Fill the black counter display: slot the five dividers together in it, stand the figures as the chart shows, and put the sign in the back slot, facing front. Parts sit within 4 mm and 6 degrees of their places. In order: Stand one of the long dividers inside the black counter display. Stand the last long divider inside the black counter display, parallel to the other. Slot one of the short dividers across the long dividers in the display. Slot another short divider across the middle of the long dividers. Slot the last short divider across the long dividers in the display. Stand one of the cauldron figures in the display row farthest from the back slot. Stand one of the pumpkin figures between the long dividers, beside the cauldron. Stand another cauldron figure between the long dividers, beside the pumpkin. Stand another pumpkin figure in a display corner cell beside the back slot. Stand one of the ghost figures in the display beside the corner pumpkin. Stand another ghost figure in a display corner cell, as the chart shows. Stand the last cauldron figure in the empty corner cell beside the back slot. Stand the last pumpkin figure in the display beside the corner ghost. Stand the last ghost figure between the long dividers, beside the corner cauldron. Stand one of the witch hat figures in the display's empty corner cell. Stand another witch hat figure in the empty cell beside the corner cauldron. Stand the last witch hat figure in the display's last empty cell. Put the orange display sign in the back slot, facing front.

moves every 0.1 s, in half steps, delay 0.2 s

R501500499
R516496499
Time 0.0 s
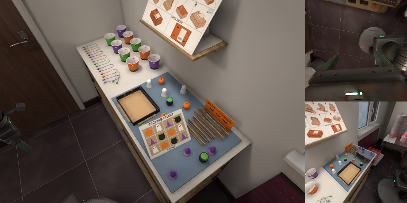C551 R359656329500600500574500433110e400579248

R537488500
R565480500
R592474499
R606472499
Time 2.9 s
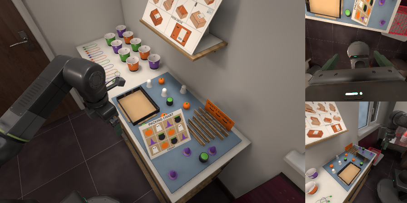C551 R457628331500600500573500431110e397579262

B549535471
B552537469
B553538468
B553538468
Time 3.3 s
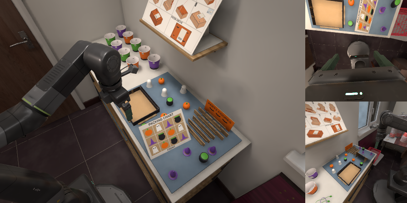C551 R466629348500600500567500426110e401579283

B552537469
B548534471
B542530475
B535525479
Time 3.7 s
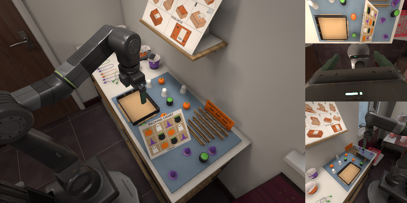C551 R479629368500600500560500420110e409579309

B528520483
B519514488
B509507495
hold
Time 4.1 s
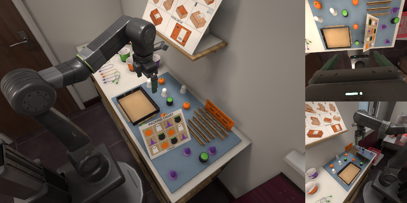C551 R490629381500600500555500416110e415579327

hold
hold
hold
hold
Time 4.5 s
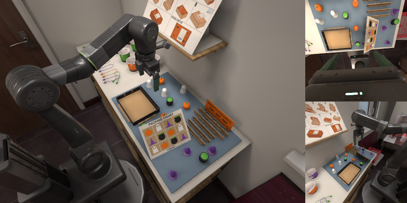C551 R491629382500600500554500416110e416579329

hold
R507486495500494500460
R519474491500488500460
R548478482500478500460
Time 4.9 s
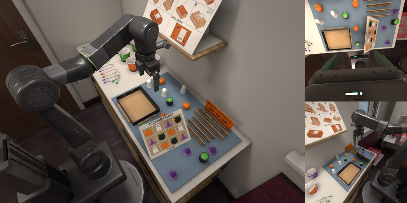C551 R491629383500600500554500416110e416579329

R575492470500470500500
R589512462500466500500
R591530458500464500460
R585546457499462497460
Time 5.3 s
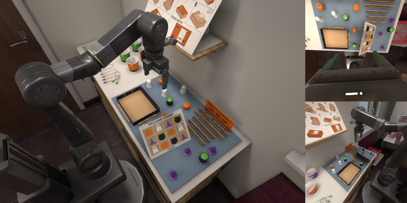C551 R501625379500600500566500425094e422579334

R581556457499462497460
R574564457498464499460
R569572461498464499500
R563578467501462498500
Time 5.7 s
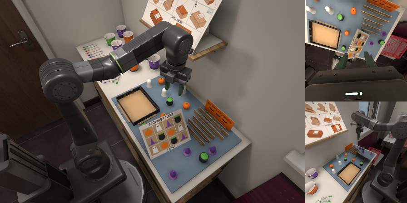C551 R520634370500600500584500446041e433581338

R562580474501462498500
R562584481498462499500
R564584486498464499500
R563584495501464498500
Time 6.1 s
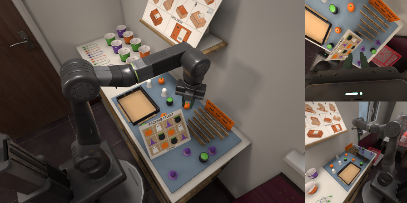C551 R535651363500600501596501471022e445584341

R563582502501462498500
R565582512501462498500
R566580518498464499500
R566578522498464499500
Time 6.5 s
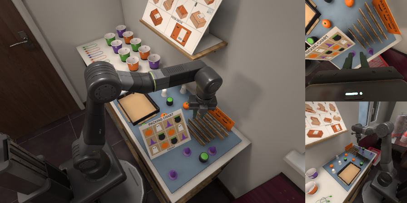C551 R549669361500600500600500499022e460590345

R563578527501462498500
R562578529501462498500
R561576531501464498500
R551570528501468498500
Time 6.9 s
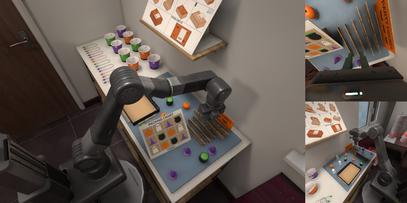C551 R563687366499600500596501527022e476601351

R538560522501474498500
R521542515501482498500
R509526508500490500500
R502512501500494500500
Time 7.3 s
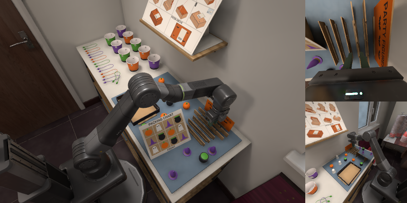C551 R575702372500600500587500549022e489613356

hold
hold
hold
hold
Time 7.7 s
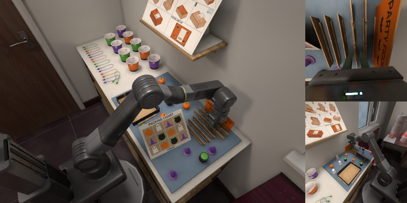C551 R576706373499600500584500554022e491616357

hold
R497496501
hold
R496496500
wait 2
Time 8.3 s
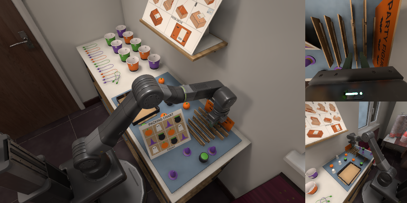C551 R576706373500600500584500554022e491616357

R491504511
R483512520
R478522529
R478530529
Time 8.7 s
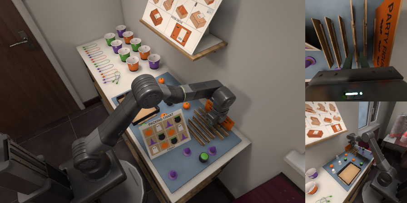C551 R575707374500600500584500554022e490616357

R484530519
R494522506
R498510499
hold
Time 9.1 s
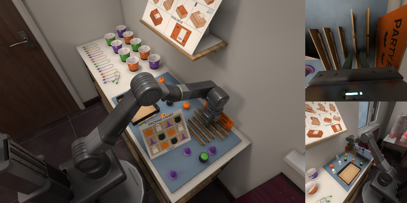C551 R572713379500600500584500554022e489616360

hold
R497498501501500498478
hold
hold
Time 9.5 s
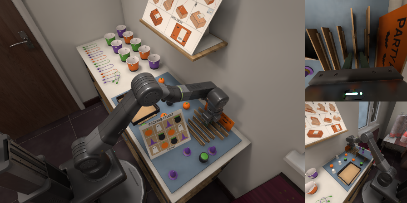C551 R572714379500600500584500554022e490617360

hold
hold
hold
R498478499
R493458500
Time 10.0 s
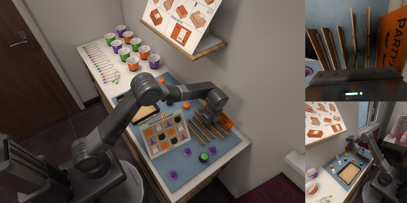C551 R572714379500600501584500554002e489616360

R471446502
R446448505
R423454513
R407464524
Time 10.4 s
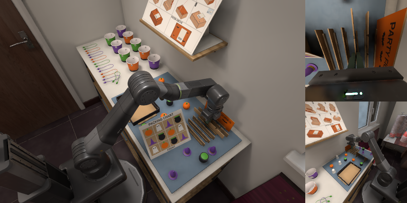C551 R570707379500600501584499554002e486612359

R405474544499500502500
R411480561
R420486574
R424486578
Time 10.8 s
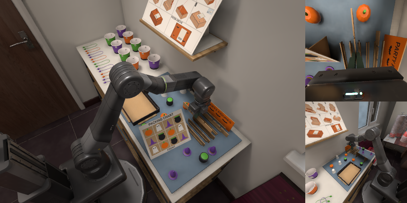C551 R552699385501600501584499554002e471601359

R422488575
R415490566
R408490555
R400490544
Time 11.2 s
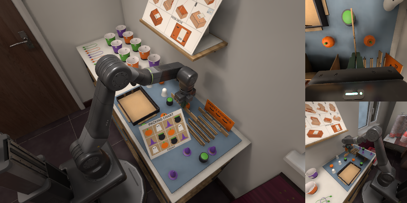C551 R535696401500600500584500554002e461596364

R396492534
R396494527
R393496521
R392496518
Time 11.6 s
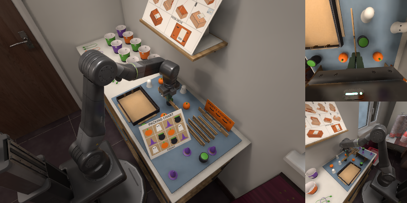C551 R514695411500600500584500554002e448591364

R394498515
R400502513
R414506508
R432508505
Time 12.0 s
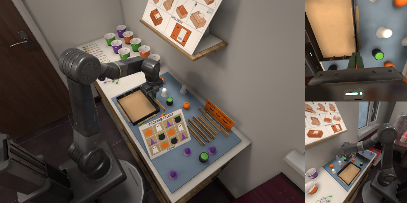C551 R491694416500600500584500554002e436586360

R457512503
R477512500
R491508499
hold
